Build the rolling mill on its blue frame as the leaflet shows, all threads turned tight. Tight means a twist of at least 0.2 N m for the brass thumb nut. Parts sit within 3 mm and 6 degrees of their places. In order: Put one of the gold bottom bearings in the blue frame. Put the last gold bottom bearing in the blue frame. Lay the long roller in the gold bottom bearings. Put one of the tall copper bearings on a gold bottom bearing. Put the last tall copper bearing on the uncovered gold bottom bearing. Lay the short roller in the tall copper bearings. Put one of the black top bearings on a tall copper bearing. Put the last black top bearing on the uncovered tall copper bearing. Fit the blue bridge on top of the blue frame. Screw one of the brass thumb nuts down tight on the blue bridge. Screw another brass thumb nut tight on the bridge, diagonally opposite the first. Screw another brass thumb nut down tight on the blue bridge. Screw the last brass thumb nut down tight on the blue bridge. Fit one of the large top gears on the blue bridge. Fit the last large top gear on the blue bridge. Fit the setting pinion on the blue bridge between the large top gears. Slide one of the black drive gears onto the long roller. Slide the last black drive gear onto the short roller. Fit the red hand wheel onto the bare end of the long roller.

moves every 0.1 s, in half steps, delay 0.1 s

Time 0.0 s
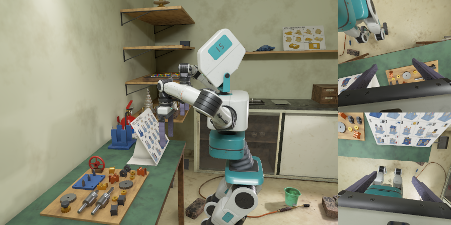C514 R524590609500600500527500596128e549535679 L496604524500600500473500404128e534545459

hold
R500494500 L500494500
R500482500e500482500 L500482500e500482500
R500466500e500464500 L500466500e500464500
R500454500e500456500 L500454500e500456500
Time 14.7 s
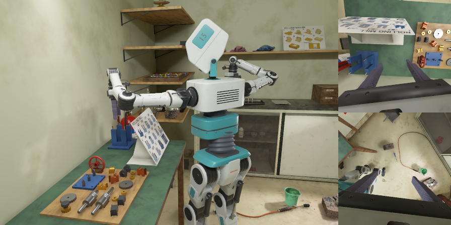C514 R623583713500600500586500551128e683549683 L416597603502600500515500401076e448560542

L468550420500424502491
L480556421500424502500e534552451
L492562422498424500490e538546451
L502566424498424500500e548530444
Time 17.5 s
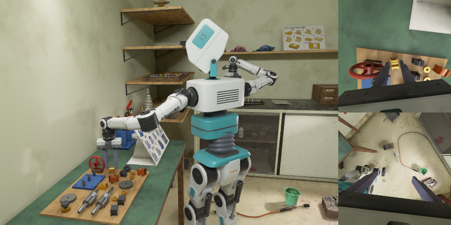C514 R623583713500600500586500551128e683549683 L416659558500600500600500507038e475576514

L500516500
hold
hold
L500500500500500500462
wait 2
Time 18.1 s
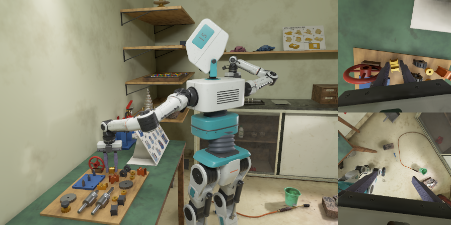C514 R623583713500600500586500551128e683549683 L417661558499600500600501508037e475576514

hold
hold
hold
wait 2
L500478500
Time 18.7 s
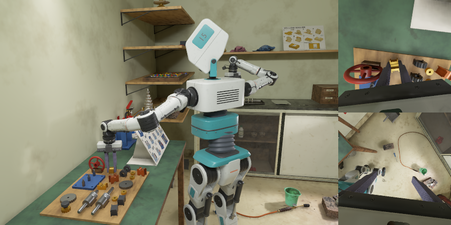C514 R623583713500600500586500551128e683549683 L417661558499600500600501507027e475576514

L500456502
L499438510500506500500e498494500
L496428520500514500500e489496507
L490424545500530498500e473492516
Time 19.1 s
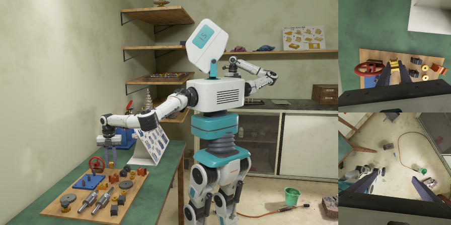C514 R623583713500600500586500551128e683549683 L416648560499600500600501502027e475575513

L485424567500544498500
L484420579500554500500
L485418583500558500500
L483420590500558500500
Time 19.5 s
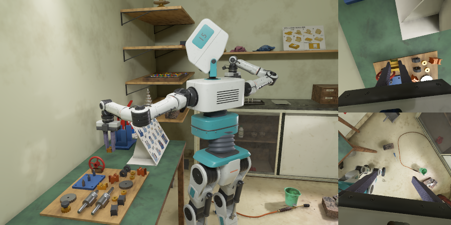C514 R623583713500600500586500551128e683549683 L413631576500600500593500464027e464570522

L484428596500560498500
L486444605500560500500
L489458611502560500500
L489472617502560500500
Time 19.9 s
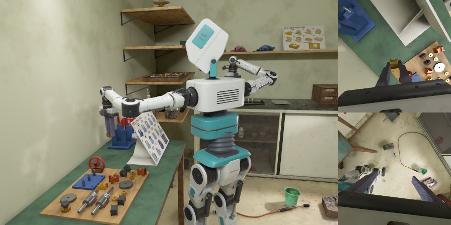C514 R623583713500600500586500551128e683549683 L410618599501600500567499426027e450562538

L489484619500558500500
L494492621500558502500e464468597
L496496621502558502500e472470597
L496500621502558502500e478474604
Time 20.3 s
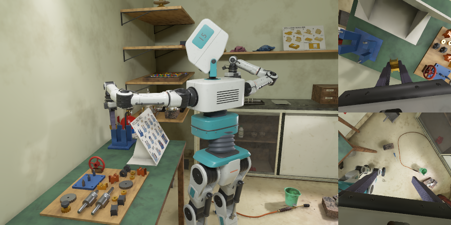C514 R623583713500600500586500551128e683549683 L408615626501600500528499404027e441556560

L498506621502558500500e486480607
L497506615502554500500
L498508602502548500500
L499516566500532502500
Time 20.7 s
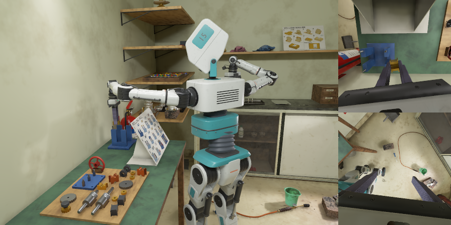C514 R623583713500600500586500551128e683549683 L408617651501600500487500401027e440553584

L498524530502516502500
L497520508
L498512500
L500506498
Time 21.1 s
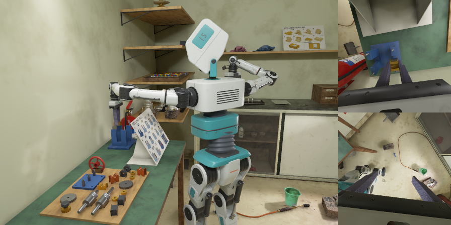C514 R623583713500600500586500551128e683549683 L407621656501600500479501402027e440554588

hold
hold
hold
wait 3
L504512500498498500500
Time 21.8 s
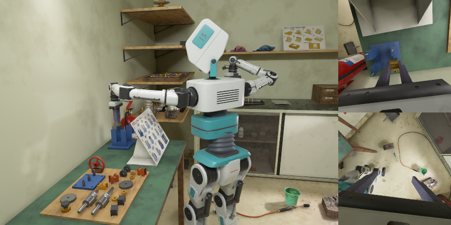C514 R623583713500600500586500551128e683549683 L407622655501600500480501402027e440554588

L506526500
L504532502500498502500
L502528500
L502520500
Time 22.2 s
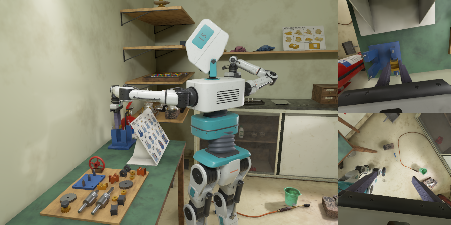C514 R623583713500600500586500551128e683549683 L408628655500600500481500402027e440556587

L502514500
L500518500
L500526500
L500542500
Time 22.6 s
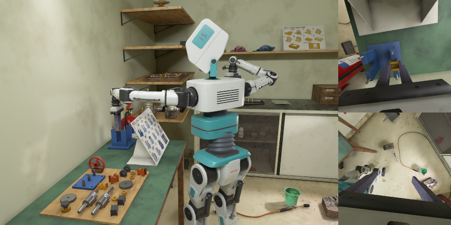C514 R623583713500600500586500551128e683549683 L408633655500600500481500402027e440558587

L500558500
L500566500
L500564500
L500550500
